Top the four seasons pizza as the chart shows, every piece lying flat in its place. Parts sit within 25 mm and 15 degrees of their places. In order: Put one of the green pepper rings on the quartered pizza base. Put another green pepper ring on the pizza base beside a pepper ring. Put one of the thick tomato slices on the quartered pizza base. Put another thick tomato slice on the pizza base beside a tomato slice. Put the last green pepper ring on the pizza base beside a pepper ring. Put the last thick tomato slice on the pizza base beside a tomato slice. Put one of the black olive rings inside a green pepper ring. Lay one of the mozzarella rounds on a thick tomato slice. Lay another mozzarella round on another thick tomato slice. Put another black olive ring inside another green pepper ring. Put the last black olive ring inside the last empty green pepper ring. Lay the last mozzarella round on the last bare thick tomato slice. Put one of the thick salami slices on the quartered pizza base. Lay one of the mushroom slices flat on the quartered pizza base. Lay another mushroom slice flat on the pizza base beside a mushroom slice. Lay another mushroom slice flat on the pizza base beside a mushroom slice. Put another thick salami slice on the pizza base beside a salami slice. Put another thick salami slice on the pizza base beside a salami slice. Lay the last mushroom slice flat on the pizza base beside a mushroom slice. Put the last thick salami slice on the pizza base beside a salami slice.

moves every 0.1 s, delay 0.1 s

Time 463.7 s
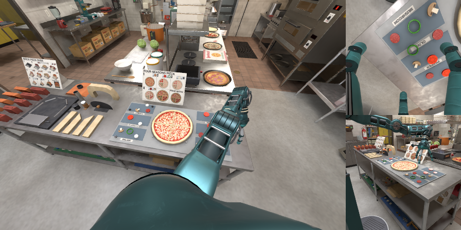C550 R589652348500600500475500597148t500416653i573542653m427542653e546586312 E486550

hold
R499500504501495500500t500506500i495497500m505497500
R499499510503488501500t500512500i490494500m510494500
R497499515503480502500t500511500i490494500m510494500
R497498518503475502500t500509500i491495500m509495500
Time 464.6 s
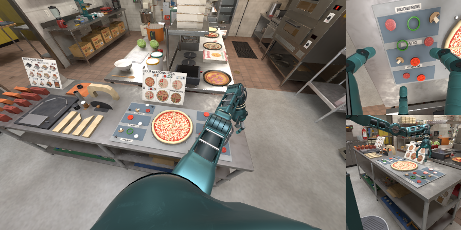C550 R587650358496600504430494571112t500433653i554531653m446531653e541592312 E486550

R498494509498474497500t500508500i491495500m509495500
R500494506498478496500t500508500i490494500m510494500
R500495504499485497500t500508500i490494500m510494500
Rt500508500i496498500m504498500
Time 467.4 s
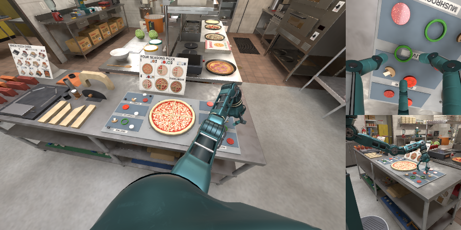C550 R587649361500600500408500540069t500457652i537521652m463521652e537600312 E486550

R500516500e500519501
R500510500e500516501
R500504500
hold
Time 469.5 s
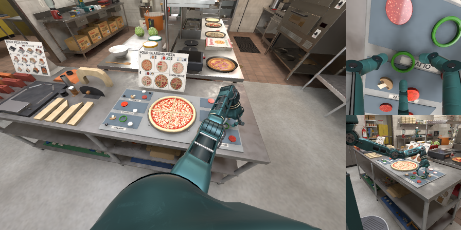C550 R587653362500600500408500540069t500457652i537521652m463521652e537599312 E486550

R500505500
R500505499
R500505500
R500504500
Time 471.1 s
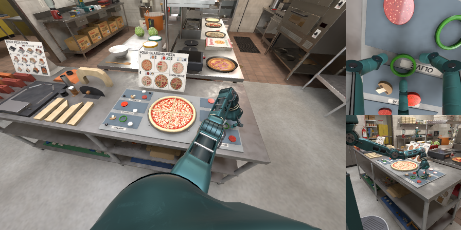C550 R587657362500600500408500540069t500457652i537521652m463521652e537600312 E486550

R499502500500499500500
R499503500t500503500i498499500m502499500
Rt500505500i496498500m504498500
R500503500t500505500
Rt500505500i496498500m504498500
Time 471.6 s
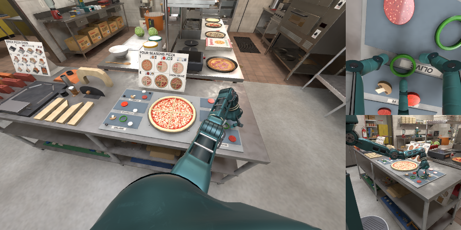C550 R587657362500600500408500539066t500460652i536521652m464521652e537600312 E486550

Rt500505500i496498500m504498500
Rt500505500i496498500m504498500
Rt500505500i496498500m504498500
Rt500505500i496498500m504498500
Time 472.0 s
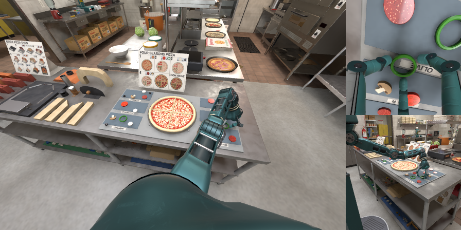C550 R587657362500600500408500539057t500466652i534519652m467519652e537600312 E486550

Rt500505500i496498500m504498500
Rt500505500i496498500m504498500
Rt500500499i500500501m501500500
Rt500503499i496498499m504498499
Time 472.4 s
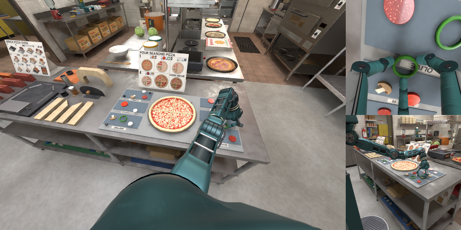C550 R587657362500600500408500539051t500471653i532518652m470517652e537600312 E486550

Rt500504498i494497498m506497498
R500499499t500505499
R500494499
R500486500i495497499
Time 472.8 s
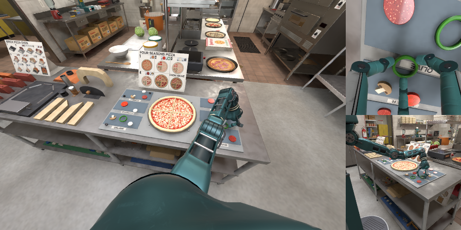C550 R587657362500600500408500539049t500471652i531518652m471517652e537600312 E486550

R500480500
R500481500
R500487500
R500494500
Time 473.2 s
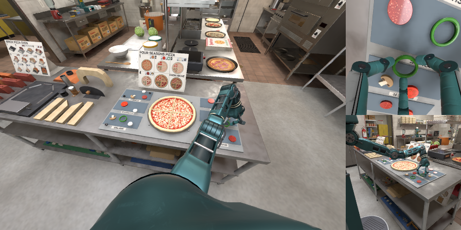C550 R587651361500600500408500539049t500472652i531518652m471517652e537600312 E486550

hold
hold
R494496501500499500500
R486493503500498500500
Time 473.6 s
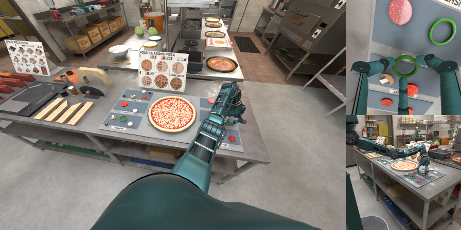C550 R587649361500600500408500539049t500472652i531518652m471517652e537599312 E486550

R474491506500495500500
R463491508500493501500
R454492510500490500500
R449494511500489500500
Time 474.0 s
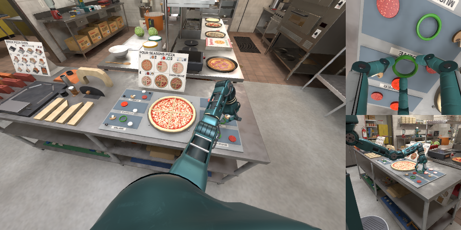C550 R577645364500600500406500533049t500472652i531518652m471517652e531604313 E486550

R446496511499489501500
R447497512499489501500
R447498512500488500500
R447499511500487500500
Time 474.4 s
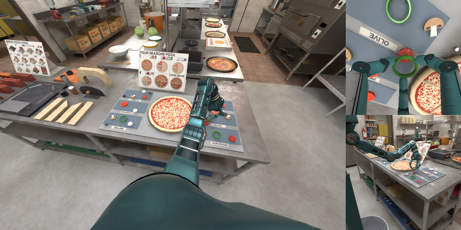C550 R555643368500600500402500517049t500472652i531518652m471517652e519610314 E486550

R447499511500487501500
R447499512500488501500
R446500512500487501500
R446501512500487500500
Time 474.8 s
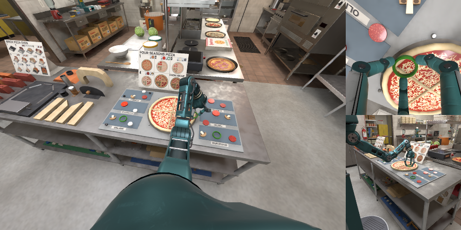C550 R533643373500600500400500499049t500472652i531518652m471517652e507613314 E486550

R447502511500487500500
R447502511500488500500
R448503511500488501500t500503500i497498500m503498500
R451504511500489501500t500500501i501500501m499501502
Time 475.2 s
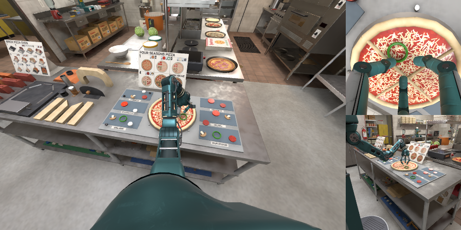C550 R510643378500600500402500480040t500475651i526515651m475515651e495613315 E486550

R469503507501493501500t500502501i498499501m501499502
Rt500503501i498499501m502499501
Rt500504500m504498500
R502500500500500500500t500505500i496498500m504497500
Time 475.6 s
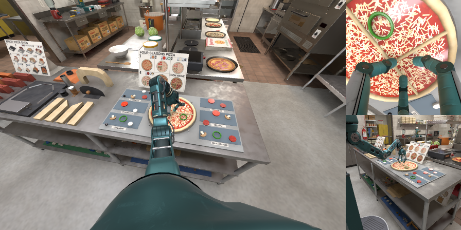C550 R497644381500600500405500470038t500477652i525515652m475514652e488612315 E486550

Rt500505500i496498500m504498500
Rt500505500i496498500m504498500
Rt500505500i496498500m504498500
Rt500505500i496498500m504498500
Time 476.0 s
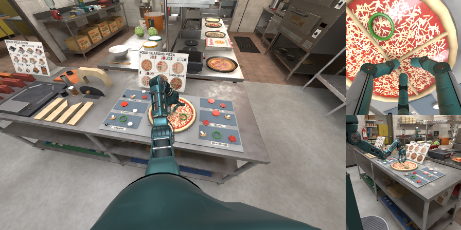C550 R497644381500600500405500470026t500484652i521512652m480511652e488612315 E486550

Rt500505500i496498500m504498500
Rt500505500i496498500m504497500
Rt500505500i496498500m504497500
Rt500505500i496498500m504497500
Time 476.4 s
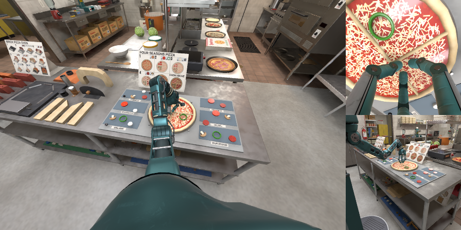C550 R497644381500600500405500470015t500490653i517510652m485509653e488612315 E486550

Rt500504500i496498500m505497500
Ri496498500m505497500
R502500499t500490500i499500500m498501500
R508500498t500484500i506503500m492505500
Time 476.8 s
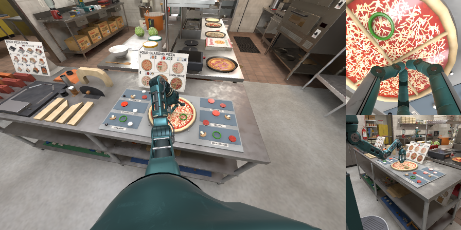C550 R497644381500600500405500470004t500495653i512507652m490506653e488612315 E486550

R517500497t500481500i511506500m487507500
R527501495t500482500i515509500m485509500
R535501493t500482500i516509500m484509500
R536501493i512507500m488507500
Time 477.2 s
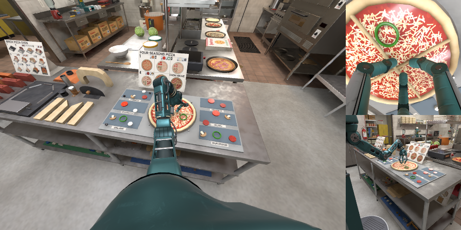C550 R504644380500600500405500470033t500475653i521512652m479512653e492614315 E486550

R530500494500499499500
R521500496
R513500497
R506500499500501500500
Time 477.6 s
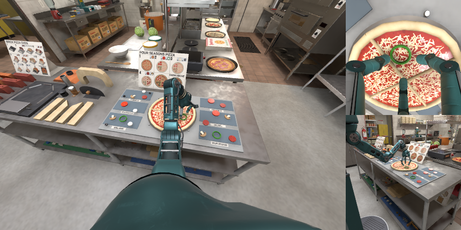C550 R516645377500600500405500469059t500462653i533519652m467519653e498617313 E486550

hold
hold
R500506500
R500513501
